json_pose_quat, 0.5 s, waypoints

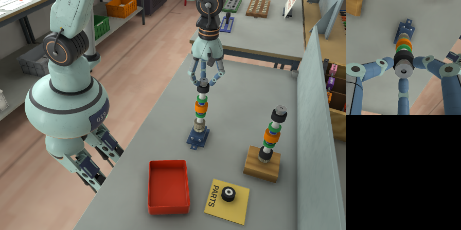R 477 17 267, 0 0 -100, -99 17 0, 36, tips 0 -26 147, 23 13 147, -22 13 147. Base. Camera 621 -718 745, -25 72 -65, 94 33 1
{"arm": {"position": [0.477, 0.017, 0.267], "rotation": [0.003, -0.645, 0.764, 0.000], "gripper": 0.036, "thumb": [0.000, -0.026, 0.147], "index": [0.023, 0.013, 0.147], "middle": [-0.022, 0.013, 0.147]}, "base": [0.000, 0.000, 0.000]}

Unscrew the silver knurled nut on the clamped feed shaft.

{"arm": {"position": [0.477, 0.017, 0.266], "rotation": [0.003, -0.189, 0.982, -0.001], "thumb": [0.000, -0.026, 0.146], "index": [0.023, 0.013, 0.146], "middle": [-0.022, 0.013, 0.146]}}
